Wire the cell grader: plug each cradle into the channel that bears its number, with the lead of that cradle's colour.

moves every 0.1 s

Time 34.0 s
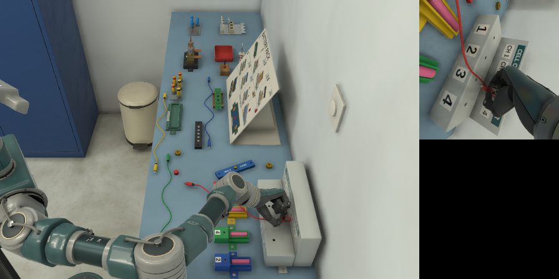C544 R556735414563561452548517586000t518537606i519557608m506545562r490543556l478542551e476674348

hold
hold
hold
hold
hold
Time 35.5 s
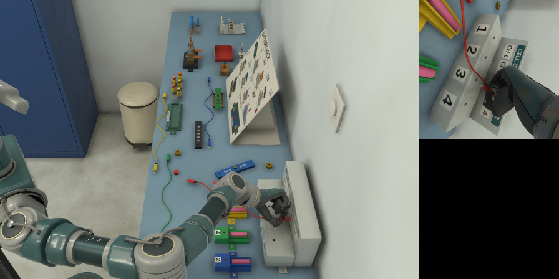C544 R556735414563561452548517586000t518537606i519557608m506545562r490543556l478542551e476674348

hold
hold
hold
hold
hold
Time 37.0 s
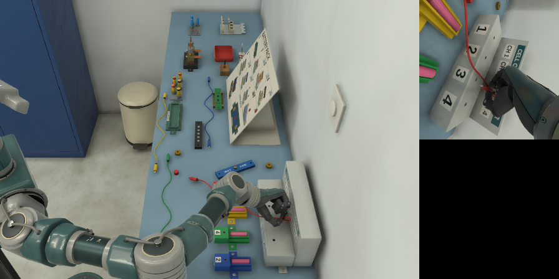C544 R556735414563561452548517586000t518538606i518557608m506545562r490543556l478542551e476674348

Rt504528477i507471475
hold
hold
hold
hold
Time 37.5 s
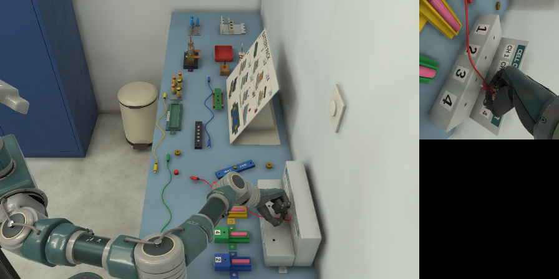C544 R556735414563561452548517586000t518538606i519557608m506545562r490543556l478542551e476674348

hold
hold
hold
hold
hold
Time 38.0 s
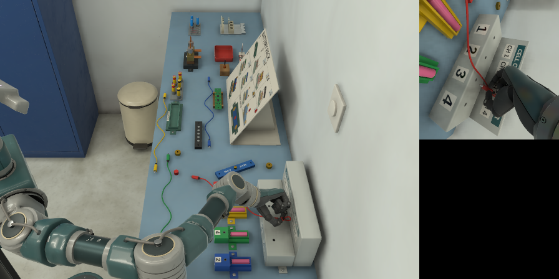C544 R556735414563561452548517586000t518538606i519557608m506545562r490543556l478542551e476674348

hold
hold
hold
hold
hold
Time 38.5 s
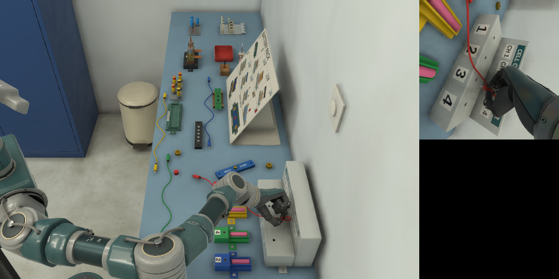C544 R556735414563561452548517586000t518538606i519557608m506545562r490543556l478542551e476674348

hold
hold
hold
hold
hold
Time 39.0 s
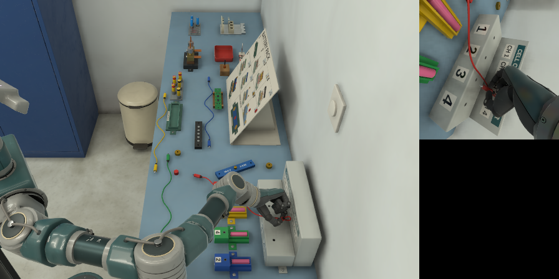C544 R556735414563561452548517586000t517538606i519557608m506545562r490543556l478542551e476674348

hold
hold
hold
hold
hold
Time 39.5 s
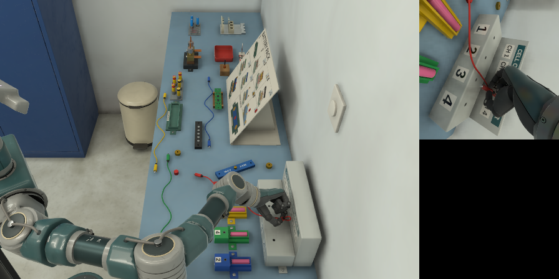C544 R556735414563561452548517586000t517538606i519557608m506545562r490543556l478542551e476674348

hold
hold
hold
hold
hold
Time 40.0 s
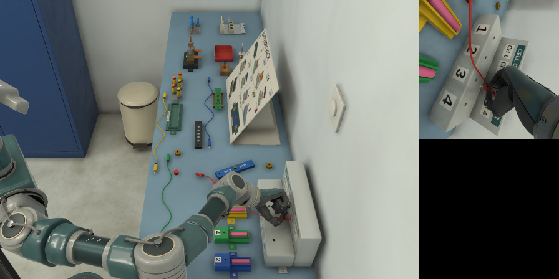C544 R556735414563561452548517586000t517538606i519557608m506545562r490543556l478542551e476674348

hold
hold
hold
hold
hold
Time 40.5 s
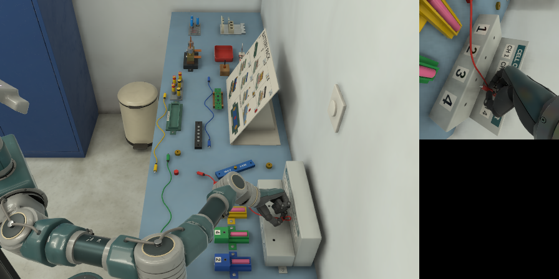C544 R556735414563561452548517586000t517538606i519557608m506545562r490543556l478542551e476674348

hold
hold
hold
hold
hold
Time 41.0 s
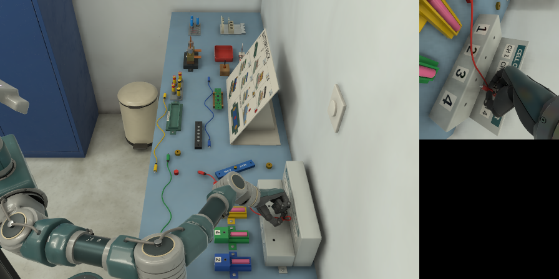C544 R556735414563561452548517586000t517538606i519557608m506545562r490543556l478542551e476674348

hold
hold
hold
hold
hold
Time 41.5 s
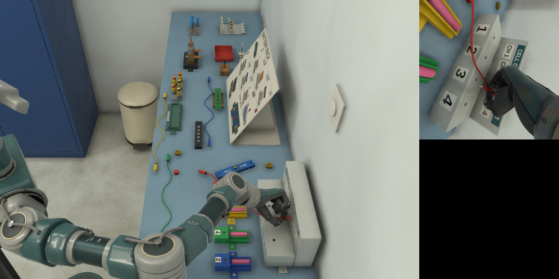C544 R556735414563561452548517586000t517538606i519557608m506545562r490543556l478542551e476674348

hold
hold
hold
hold
hold
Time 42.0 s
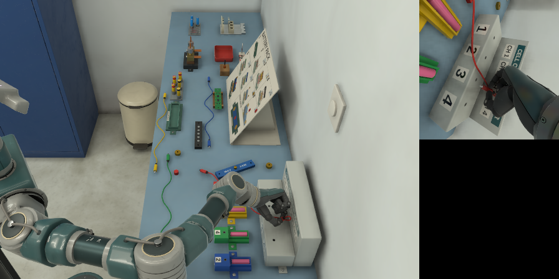C544 R556735414563561452548517586000t517538606i519557608m506545562r490543556l478542551e476674348

hold
hold
hold
hold
hold
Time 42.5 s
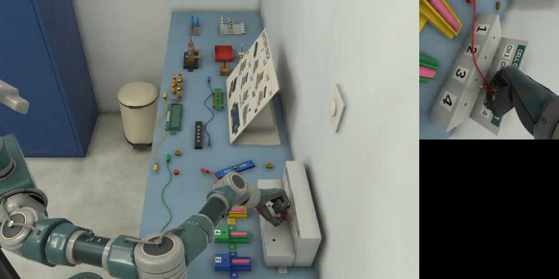C544 R556735414563561452548517586000t517538606i519557608m506545562r490543556l478542551e476674348

hold
hold
hold
hold
hold
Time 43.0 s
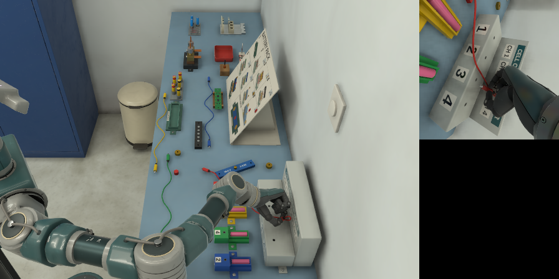C544 R556735414563561452548517586000t517538606i519557608m506545562r490543556l478542551e476674348

hold
hold
hold
hold
hold
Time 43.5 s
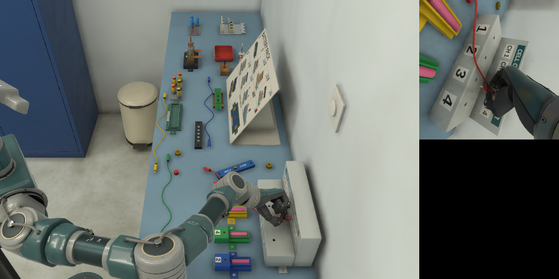C544 R556735414563561452548517586000t517538606i519557608m506545562r490543556l478542551e476674348

hold
hold
hold
hold
hold
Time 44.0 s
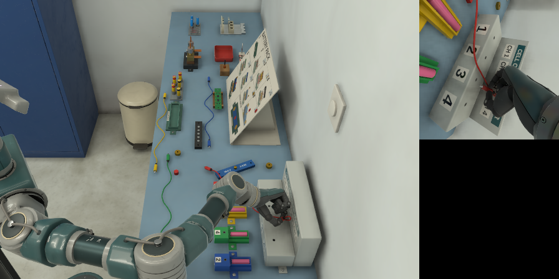C544 R556735414563561452548517586000t517538606i519557608m506545562r490543556l478542551e476674348

hold
hold
hold
hold
hold
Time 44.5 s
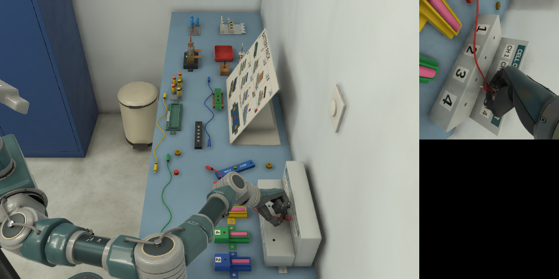C544 R556735414563561452548517586000t517538606i519557608m506545562r490543556l478542551e476674348

hold
hold
hold
hold
hold
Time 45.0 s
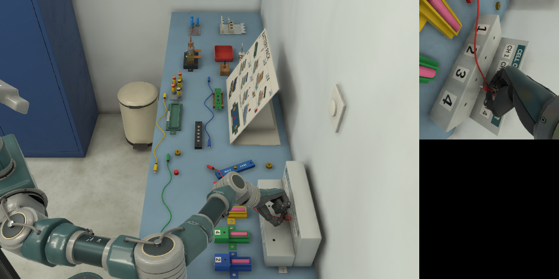C544 R556735414563561452548517586000t517538606i519557608m506545562r490543556l478542551e476674348

hold
hold
hold
hold
hold
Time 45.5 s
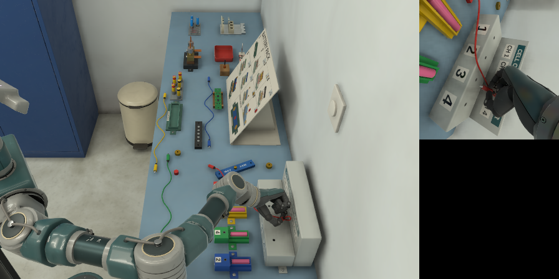C544 R556735414563561452548517586000t517538606i519557608m506545562r490543556l478542551e476674348

hold
hold
hold
hold
hold
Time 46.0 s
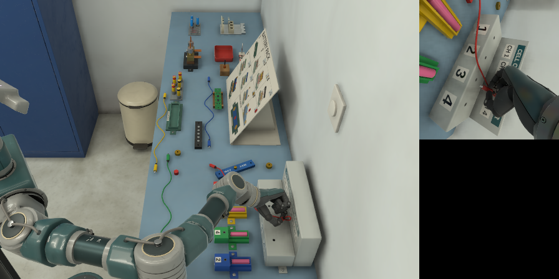C544 R556735414563561452548517586000t517538606i519557608m506545562r490543556l478542551e476674348

hold
hold
hold
hold
hold
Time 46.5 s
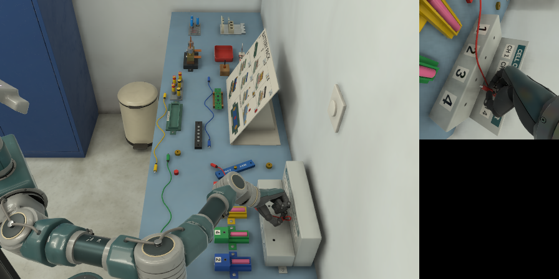C544 R556735414563561452548517586000t517538606i519557608m506545562r490543556l478542551e476674348

hold
hold
hold
hold
hold
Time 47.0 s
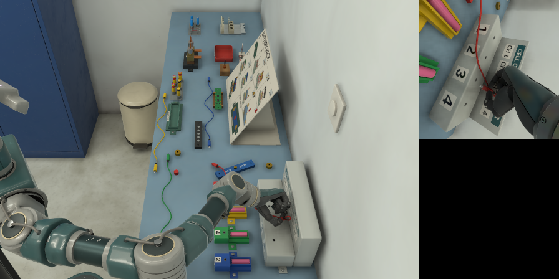C544 R556735414563561452548517586000t517538606i519557608m506545562r490543556l478542551e476674348

hold
hold
hold
hold
hold
